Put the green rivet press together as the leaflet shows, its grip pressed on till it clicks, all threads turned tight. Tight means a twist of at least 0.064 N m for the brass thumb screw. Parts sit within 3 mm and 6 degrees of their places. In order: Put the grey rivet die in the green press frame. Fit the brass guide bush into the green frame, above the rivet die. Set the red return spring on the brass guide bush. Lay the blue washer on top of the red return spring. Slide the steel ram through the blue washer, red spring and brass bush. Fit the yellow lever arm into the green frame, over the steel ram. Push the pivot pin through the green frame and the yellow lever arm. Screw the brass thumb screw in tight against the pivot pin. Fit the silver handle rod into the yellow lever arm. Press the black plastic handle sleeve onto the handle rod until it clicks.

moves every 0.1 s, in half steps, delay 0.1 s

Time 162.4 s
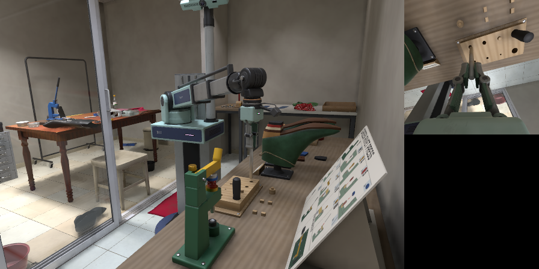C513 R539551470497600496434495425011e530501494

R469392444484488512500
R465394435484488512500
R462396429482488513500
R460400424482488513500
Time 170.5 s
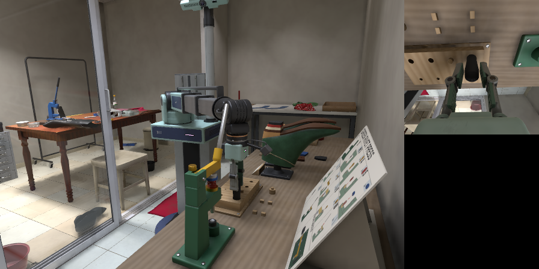C513 R523581439499600500452500412024e516525463

hold
R500498500
R500484500
R500466500
R500450500
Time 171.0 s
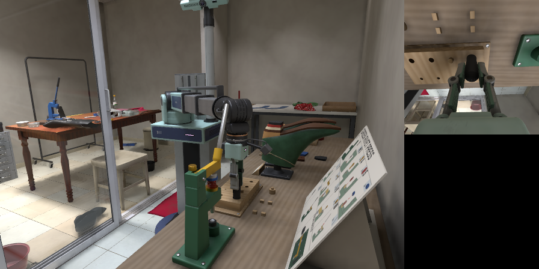C513 R523579439499600500452500412024e516523463

R500442500
R500434500
R500426500
R500406500
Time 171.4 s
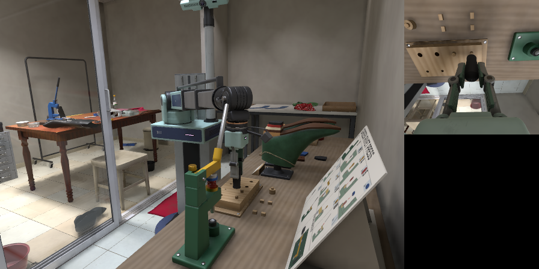C513 R523568439499600500452500412024e516513463

R500390500
R501376502
R501372502
R501372502493498503500
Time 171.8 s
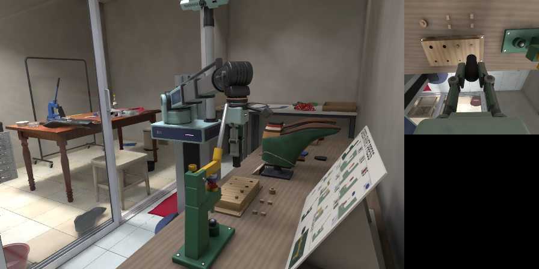C513 R523545439499600500452499412024e516496463

R500372500486498507500
R498372501477500513500
R499372498472500516500
R499372498470500516500
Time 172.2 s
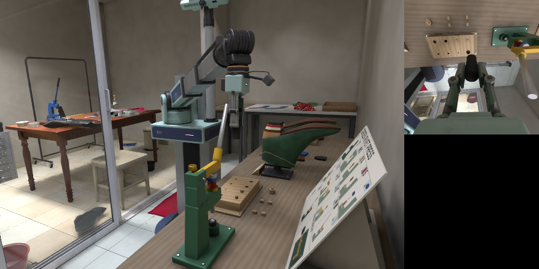C513 R523526439494599489453487413024e519477468

R498370496470500516500
R496370495470500516500
R495374494470500516500
R490390483472500516500
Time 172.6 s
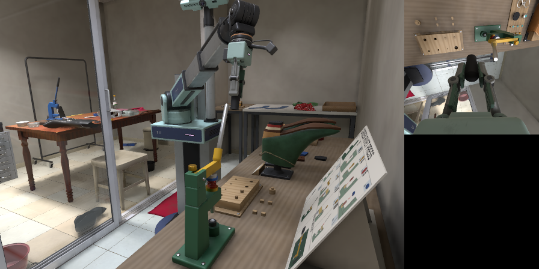C513 R522504439484595472455468416024e523460476

R485414474474500515500
R484458472481500511500
R489496477
R493514486495500503500
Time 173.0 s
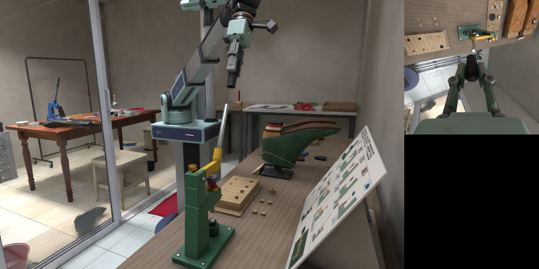C513 R520494435478589461458455421024e524454478

hold
hold
hold
R496510497
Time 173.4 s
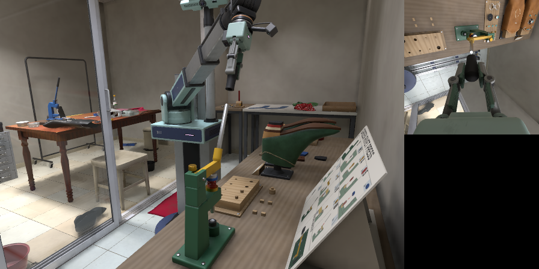C513 R520496434478589460458454422024e524455478

R494520492
R492528488
R492528488
R492528488
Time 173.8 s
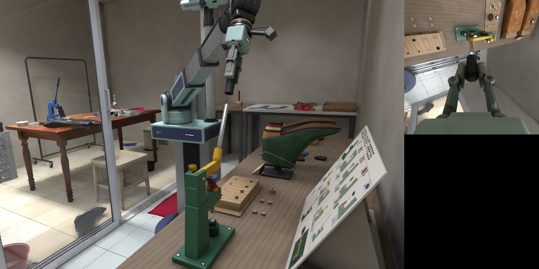C513 R519499432478589460458454422024e523459476

R492528488
R492528488
R494526487
R495522489
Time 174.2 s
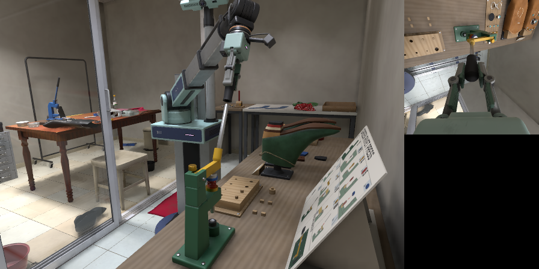C513 R517504430478589460458454422024e522463475

R496518491
R497512495
hold
hold
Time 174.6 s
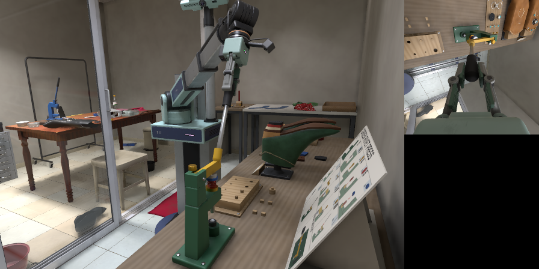C513 R517507429478589460458454422024e521465474

hold
R495514494
R491530486
R488544479
R489548477
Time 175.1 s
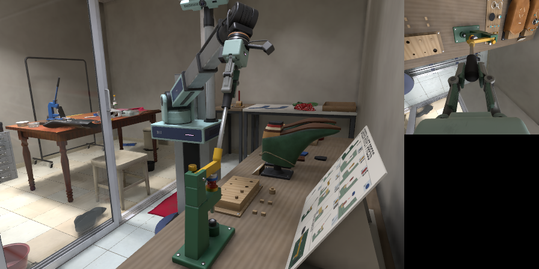C513 R516511427478589460458454422024e520469472

R491544480
R491538482
R493530486
R493522490
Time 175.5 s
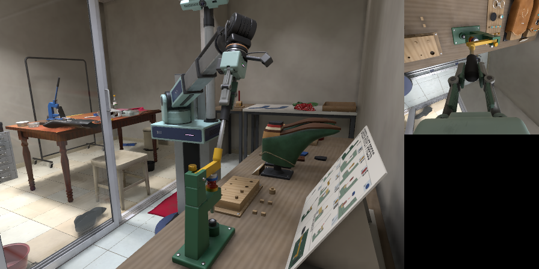C513 R514517424478589460458454422024e519475469

hold
hold
hold
R497510495
R496516491
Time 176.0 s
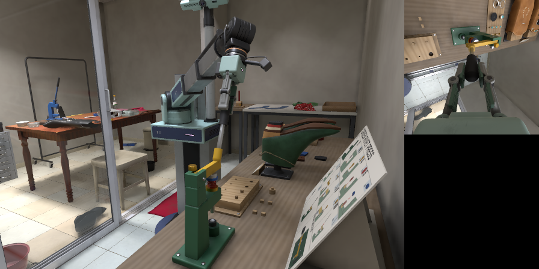C513 R514518424478589459458454422024e518476469

R495522489
R494524487
R494526487
hold
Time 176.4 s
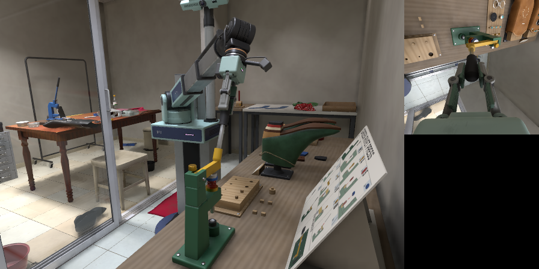C513 R514519423478589459458454422024e518476469

hold
hold
hold
R498514490
R499510494
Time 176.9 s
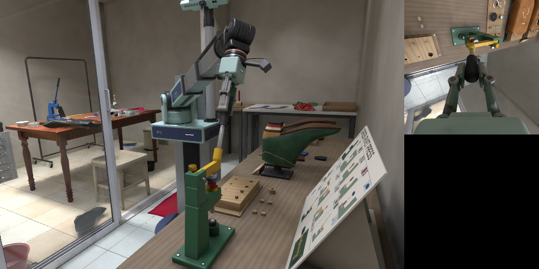C513 R514519423478589459458454422024e518477468

R500504496
R499500498
R499500498
hold
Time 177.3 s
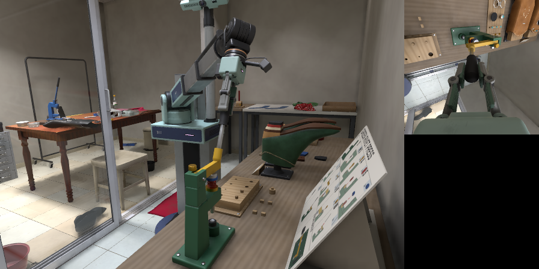C513 R514519423478589460458454422024e518476468

hold
R500500500500500500518
hold
hold
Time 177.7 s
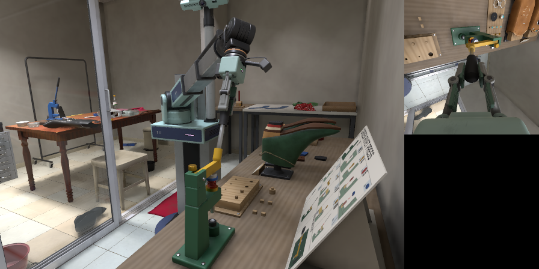C513 R514519423478589460458454422030e518476469

hold
hold
hold
R502492504
R505476511
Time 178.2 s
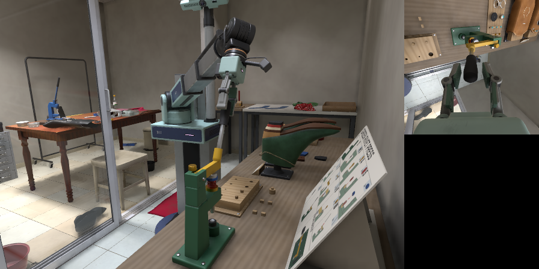C513 R514519423478589460458454422042e518476469

R511458519
R515444526
R516434530
R517430532
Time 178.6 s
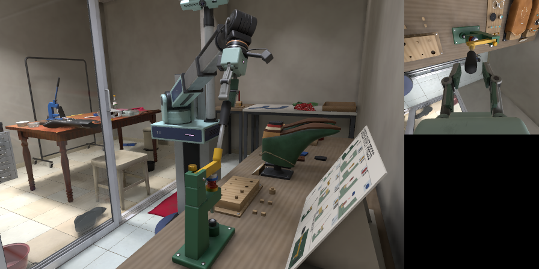C513 R516510427478589460458454422042e520468472

R517434532
R515442526
R511460519
R504476509
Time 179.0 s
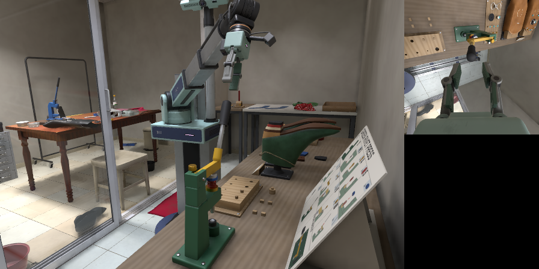C513 R518500432478589460458454422042e522459476

R502492504
hold
hold
hold
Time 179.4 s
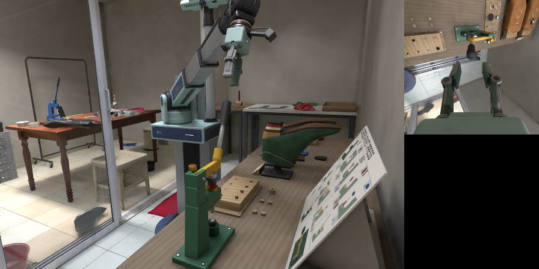C513 R519499432478589460458454422042e523458476

hold
hold
hold
hold
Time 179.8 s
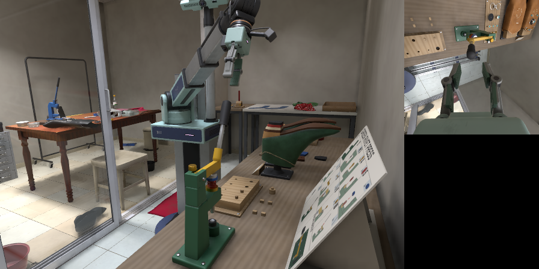C513 R519499432478589460458454422042e523458476

hold
hold
hold
hold
